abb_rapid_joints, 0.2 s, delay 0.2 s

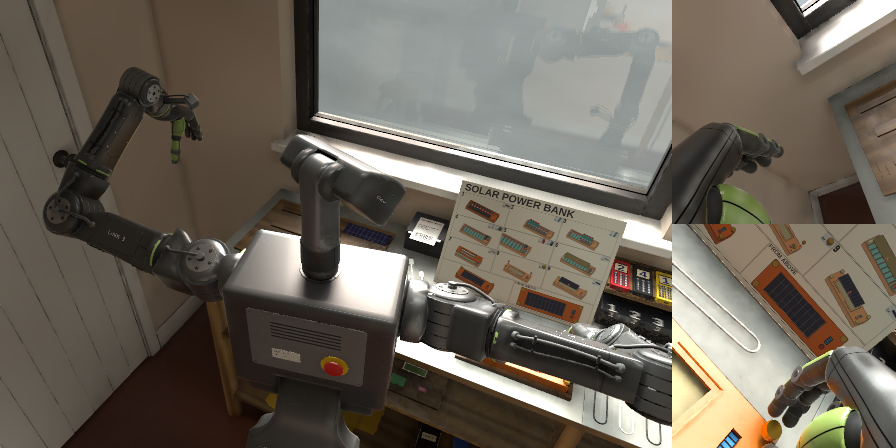R joints 61 114 -98 107 117 -16 -34, 282 -550 50, 3 -1 -100, 100 6 3, 20, tips 15 29 125, 23 65 126, 6 64 125, -10 40 66, -21 39 59. L joints 112 83 -69 102 90 -96 18, 400 445 396, 0 0 -100, -100 0 0, 96, tips 15 12 123, 21 -106 124, 4 -106 125, -13 -107 122, -28 -104 102. Torso joints 389. Base. Camera -556 -154 1006, 77 17 -62, 24 -97 3
T_ROB_R: MoveAbsJ [60.9,113.6,-98.3,107.0,116.8,-16.4,-33.9], vmax, fine, tool0;
T_ROB_R: g_MoveTo 20.4;
T_ROB_R: Set_thumb [14.8,29.0,124.7];
T_ROB_R: Set_index [23.3,64.6,125.6];
T_ROB_R: Set_middle [6.2,64.2,125.3];
T_ROB_R: Set_ring [-9.7,40.1,65.8];
T_ROB_R: Set_little [-21.2,38.8,59.2];
T_ROB_L: MoveAbsJ [112.2,83.1,-69.2,101.6,89.5,-96.4,18.2], vmax, fine, tool0;
T_ROB_L: g_MoveTo 96.0;
T_ROB_L: Set_thumb [15.1,12.0,123.1];
T_ROB_L: Set_index [21.1,-105.6,124.2];
T_ROB_L: Set_middle [4.0,-106.2,125.3];
T_ROB_L: Set_ring [-12.5,-106.9,121.5];
T_ROB_L: Set_little [-28.1,-104.4,102.2];
Set_torso [389.0];
Set_base [0.0,0.0,0.0];

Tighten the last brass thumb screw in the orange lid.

T_ROB_R: MoveAbsJ [75.1,112.2,-105.2,100.5,126.5,-31.1,-57.2], vmax, fine, tool0;
T_ROB_R: g_MoveTo 20.7;
T_ROB_R: Set_thumb [14.8,29.2,124.7];
T_ROB_R: Set_index [23.4,65.0,125.6];
T_ROB_R: Set_middle [6.3,64.9,125.5];
T_ROB_R: Set_ring [-9.8,40.1,65.9];
T_ROB_R: Set_little [-20.9,38.8,59.2];
T_ROB_L: MoveAbsJ [112.1,83.1,-69.2,101.6,89.5,-96.3,18.2], vmax, fine, tool0;
Set_base [0.2,-0.1,0.0];
